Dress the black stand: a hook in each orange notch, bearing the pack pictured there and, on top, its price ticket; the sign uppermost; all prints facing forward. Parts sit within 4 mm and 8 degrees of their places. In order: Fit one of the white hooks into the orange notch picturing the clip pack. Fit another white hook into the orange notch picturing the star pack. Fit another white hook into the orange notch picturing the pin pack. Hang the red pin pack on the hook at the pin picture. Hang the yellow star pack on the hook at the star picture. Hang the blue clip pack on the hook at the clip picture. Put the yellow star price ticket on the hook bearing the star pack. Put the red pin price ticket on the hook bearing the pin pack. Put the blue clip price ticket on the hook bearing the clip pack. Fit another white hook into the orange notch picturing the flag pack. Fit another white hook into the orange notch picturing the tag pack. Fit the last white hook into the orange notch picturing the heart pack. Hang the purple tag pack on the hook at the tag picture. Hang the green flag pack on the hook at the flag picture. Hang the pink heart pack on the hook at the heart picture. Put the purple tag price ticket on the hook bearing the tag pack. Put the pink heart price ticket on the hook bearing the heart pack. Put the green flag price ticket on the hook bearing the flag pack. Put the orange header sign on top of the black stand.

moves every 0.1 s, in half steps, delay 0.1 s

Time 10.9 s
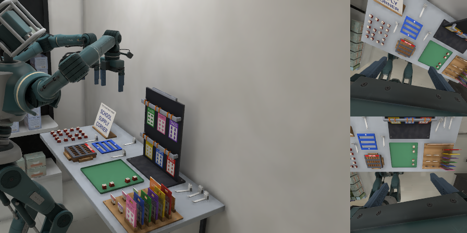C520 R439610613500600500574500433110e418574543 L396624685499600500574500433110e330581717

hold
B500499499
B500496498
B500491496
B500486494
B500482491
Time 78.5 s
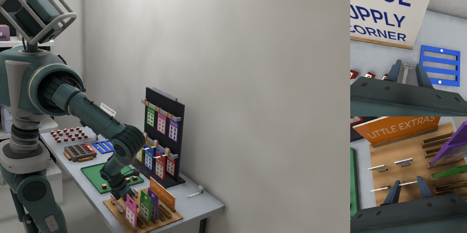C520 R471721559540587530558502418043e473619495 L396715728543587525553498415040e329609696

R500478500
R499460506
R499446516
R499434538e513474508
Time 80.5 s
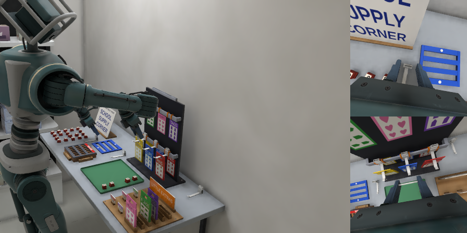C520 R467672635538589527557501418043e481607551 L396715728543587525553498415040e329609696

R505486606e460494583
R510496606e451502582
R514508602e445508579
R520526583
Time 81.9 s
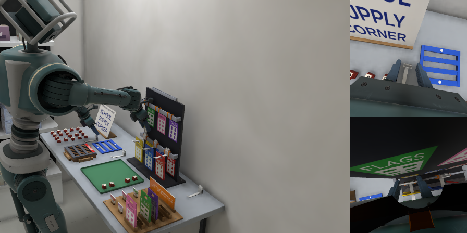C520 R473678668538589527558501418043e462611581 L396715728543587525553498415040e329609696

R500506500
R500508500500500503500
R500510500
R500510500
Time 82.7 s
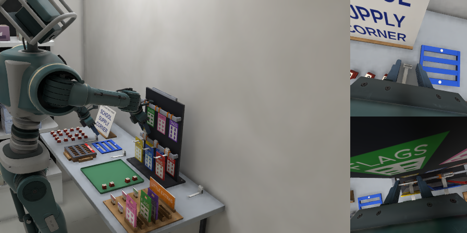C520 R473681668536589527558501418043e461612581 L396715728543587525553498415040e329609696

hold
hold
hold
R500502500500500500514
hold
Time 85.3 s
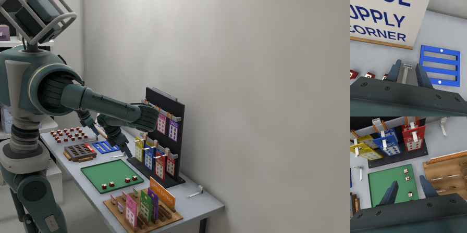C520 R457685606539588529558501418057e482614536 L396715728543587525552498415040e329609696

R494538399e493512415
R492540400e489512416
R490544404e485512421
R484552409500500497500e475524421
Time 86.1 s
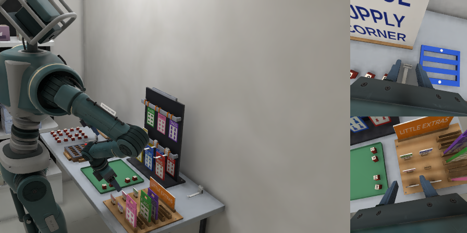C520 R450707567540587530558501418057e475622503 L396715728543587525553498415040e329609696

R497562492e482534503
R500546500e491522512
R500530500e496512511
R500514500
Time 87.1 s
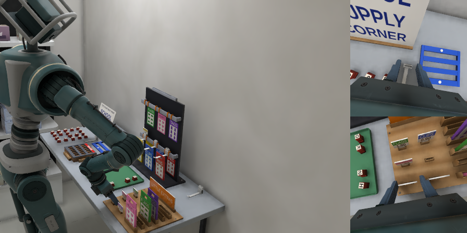C520 R449720565540587530558501418055e471630504 L396715728543587525553498415040e329609696

hold
hold
hold
R502488499
R502474499
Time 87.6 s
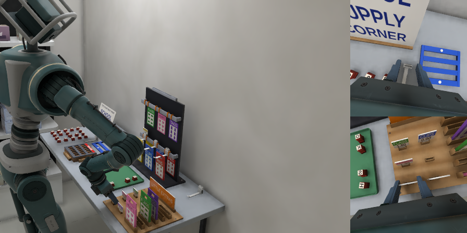C520 R449720566540587530558502418043e471630504 L396715728543587525553498415040e329609696

R506456505
R511442514
R525428534e521462502
R539422551e526458515
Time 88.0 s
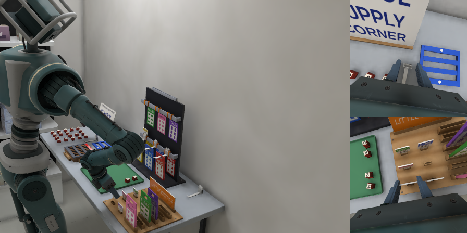C520 R451712567540587530558501418043e473626501 L396715728543587525553498415040e329609696

R551422561498500501500e530454523
R555426566e528456527
R557430569500500503500e524456532
R559432571e522456536
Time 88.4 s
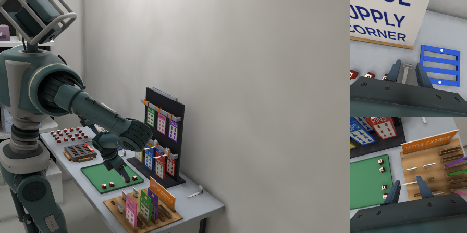C520 R461695578540587529558501418043e478617505 L396715728543587525553498415040e329609696

R560436573498500501500
R561440574498500501500
R564444575
R567448575500500503500
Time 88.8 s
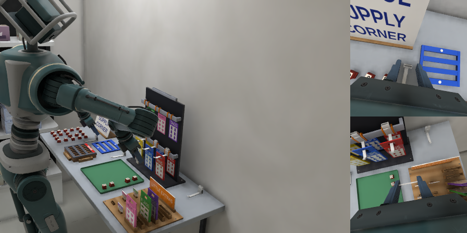C520 R473682593539588528558501419043e483608513 L396715728543587525553498415040e329609696

R569456578e511470554
R571464581e509472561
R574476582500500500500
R575488579
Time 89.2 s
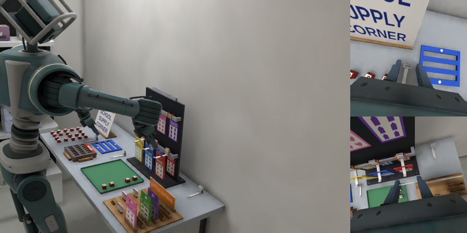C520 R488673610537589528558501419043e485602524 L396715728543587525553498415040e329609696

R565512566500500500500
R553528550
R535534529
R520528513
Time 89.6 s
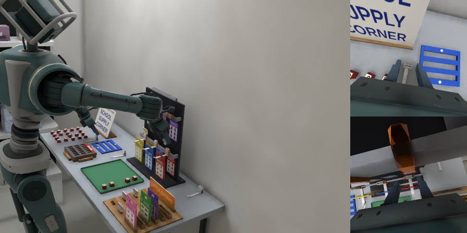C520 R502674624537589527558501419043e485604536 L396715728543587525553498415040e329609696

R507518502
hold
hold
R500500500
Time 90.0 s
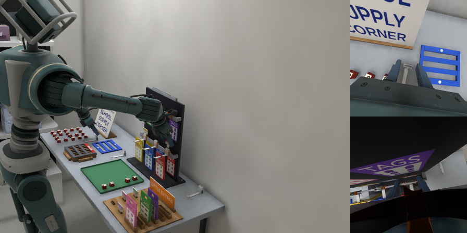C520 R504678626537589527558501419043e484606539 L396715728543587525553498415040e329609696

hold
R500504500498500501500
R500508500
R500510500498500501500
R500510500
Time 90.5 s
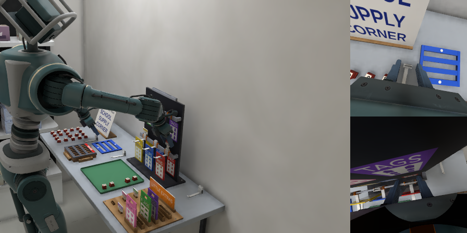C520 R504679626536589527558501419043e484606539 L396715728543587525553498415040e329609696

R499510498
R499510498
R500510500
R500510500
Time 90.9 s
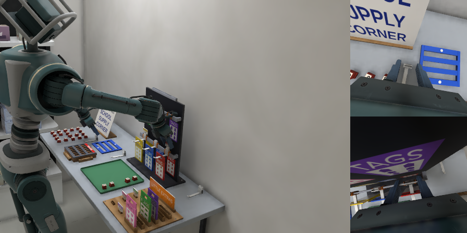C520 R504681626536589527558501419043e484607539 L396715728543587525553498415040e329609696

hold
R500502500
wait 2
R500500500500500500514
hold
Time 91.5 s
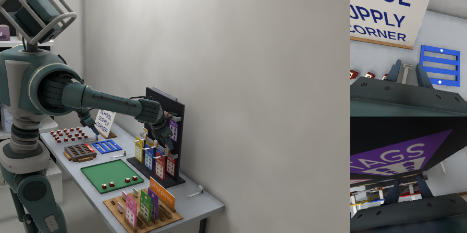C520 R504682626536589526558501419043e483608540 L396715728543587525553498415040e329609696

hold
hold
hold
hold
R494492495
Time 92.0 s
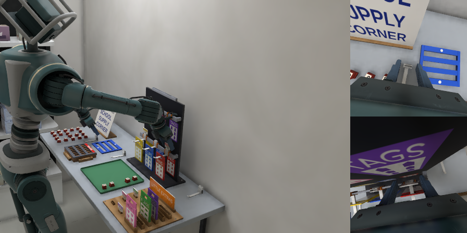C520 R504682626536589526558501419057e483608540 L396715728543587525553498415040e329609696

R483484488
R471472475
R460468460
R453478438
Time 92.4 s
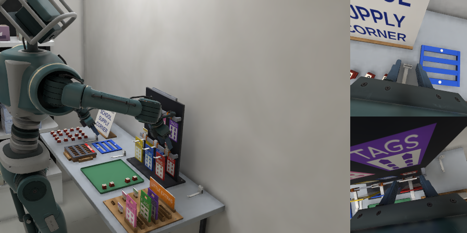C520 R501679623536589527558501419057e484606536 L396715728543587525553498415040e329609696

R453498418502502499500e503492425
R458518404
R464532399502500499500
R470544400500500497500
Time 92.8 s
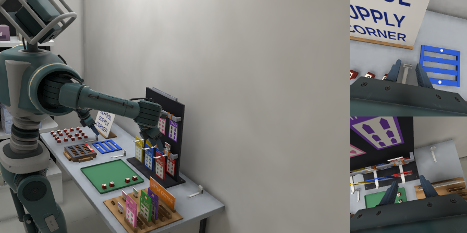C520 R491677607538589527557501418057e485605521 L396715728543587525553498415040e329609696

R475552404500500497500
R478560408502500499500
R481568412502500499500e475514434
R483574415502500499500e475514444
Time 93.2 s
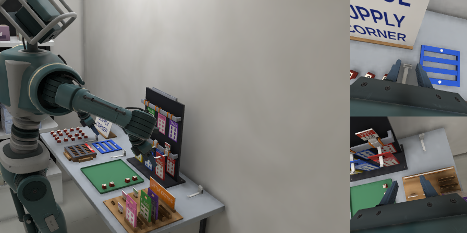C520 R486687587539588528558501418057e480609504 L396715728543587525553498415040e329609696

R487578422502500499500e475518454
R489584436500500497500e478528471
R493588450e483534488
R495582471e490536507
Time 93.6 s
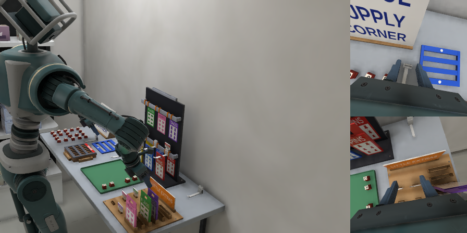C520 R483701572540587529557501418057e475613494 L396715728543587525553498415040e329609696

R499568488e496532518
R500548500
R500532500
R500516500
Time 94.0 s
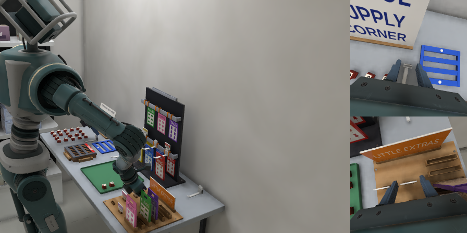C520 R482719567540587529558501418057e474620496 L396715728543587525553498415040e329609696

hold
hold
hold
R501498502500500500481
hold
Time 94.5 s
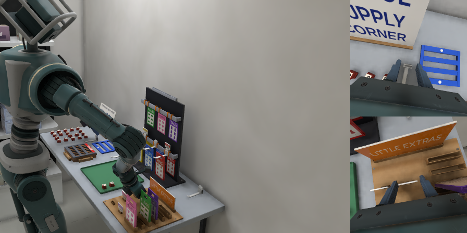C520 R482721567540587529557501418057e473621497 L396715728543587525553498415040e329609696

R500500500
hold
hold
hold
hold
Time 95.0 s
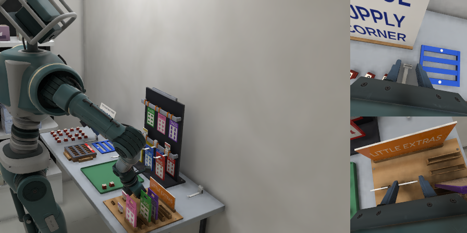C520 R482721567541587529557501418048e473621497 L396715728543587525553498415040e329609696

hold
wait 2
R500490500
R500478500
R501462504
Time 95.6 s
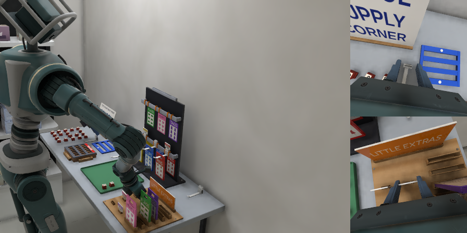C520 R482720567540587529557501418043e473621497 L396715728543587525553498415040e329609696

R500446510
R499432528
R499424548e519472518
R499424566498502501500
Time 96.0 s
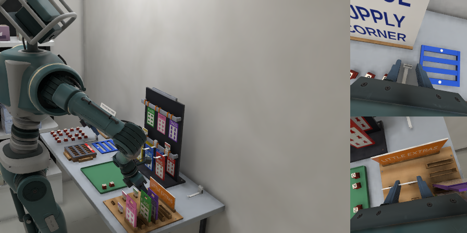C520 R482709570541587529558501418043e474616495 L396715728543587525553498415040e329609696

R499428576
R499434581500500503500
R499438586
R499442588500500503500
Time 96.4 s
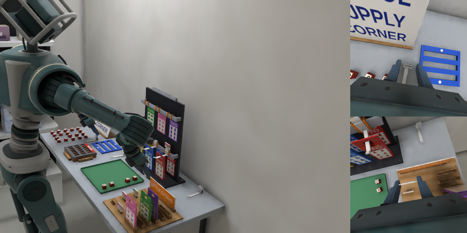C520 R482694585540587528557501418043e479612504 L396715728543587525553498415040e329609696

R499444591e521482582
R500446593498500501500
R500448593498500501500
R501452594498500501500
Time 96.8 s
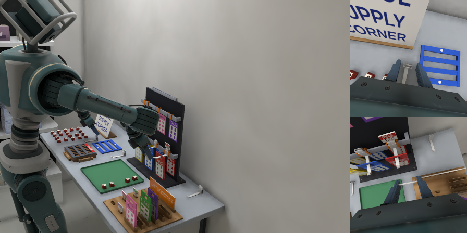C520 R481682604539588528557501418043e484609520 L396715728543587525553498415040e329609696

R502454596498500501500
R505462596
R509470598501500502500e488488587
R515486599e482490589
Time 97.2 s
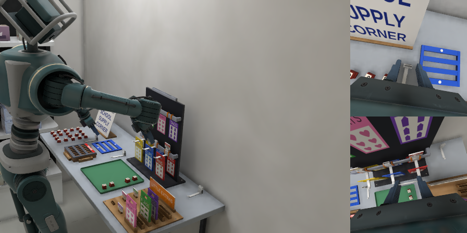C520 R482672624538589526557500418043e484607539 L396715728543587525553498415040e329609696

R521500597500500500500
R522522576
R524534552
R520534527
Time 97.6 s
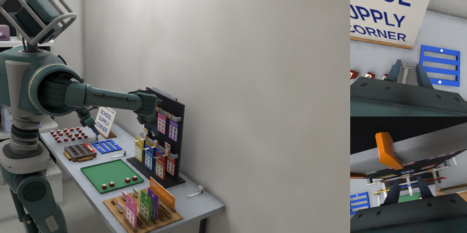C520 R486672643537589526557500418043e479607556 L396715728543587525553498415040e329609696

R514526512
hold
R502506499
hold
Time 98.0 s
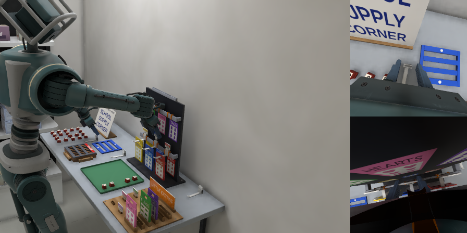C520 R489678647537589526557501418043e477610560 L396715728543587525553498415040e329609696

hold
hold
R500502500498500501500
R500506500
R500510500
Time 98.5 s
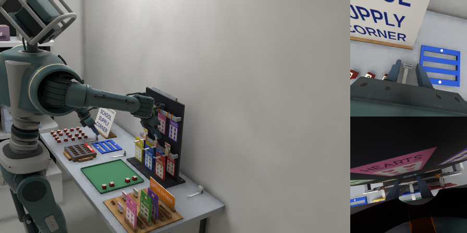C520 R489678647537589526557500418043e477610560 L396715728543587525553498415040e329609696

R500510500
R500510500
R500512500
R500512500
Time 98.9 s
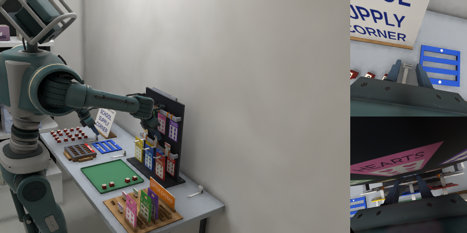C520 R488680647536590525557500418043e476611560 L396715728543587525553498415040e329609696

R500510500
hold
hold
R500500500
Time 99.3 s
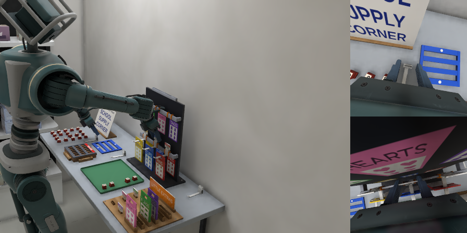C520 R488682647536590525557500418043e476612560 L396715728543587525553498415040e329609696

hold
R500500500500500500514
hold
hold
hold
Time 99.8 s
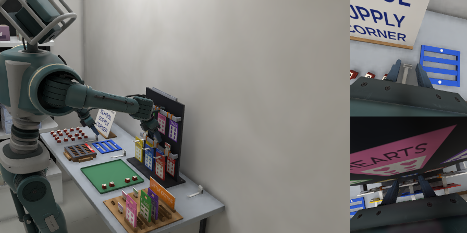C520 R488682647536590525557500418056e476612560 L396715728543587525553498415040e329609696

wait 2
L500510500
L500520500
L500522500
L498518501
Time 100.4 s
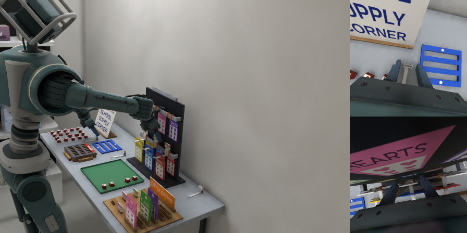C520 R488682647536590525557500418057e476612560 L396717728543587525552498415040e330610696

L500510500
hold
hold
L500500500500500500477
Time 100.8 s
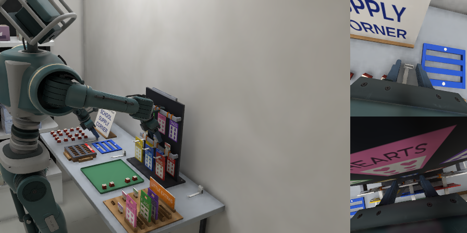C520 R488682647536590525557500418057e476612560 L396720728543587525553498415040e331612695

hold
hold
hold
hold
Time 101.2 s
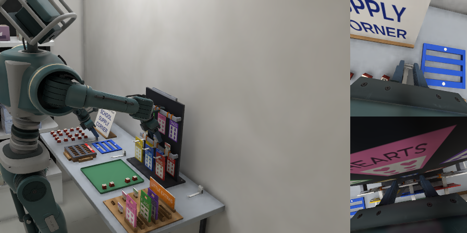C520 R488682647536590525557500418057e476612560 L396720728543587525553498415024e331612695

hold
L500500500500500500492
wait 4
R494492495 L500488500
R486484488 L502474499
R476472478 L505452494
R472464463500500500483 L515434486
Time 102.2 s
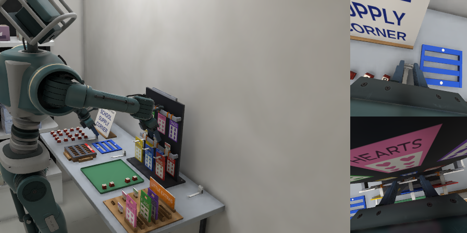C520 R487680645537590525557500418057e477612559 L396716728543587525552498415024e330610696

R485460441 L528416474
R508464421502498499500e531476421 L538410464500498500500
R534476409503498498500e530474404 L545408456
R551490409505500496500 L551412451
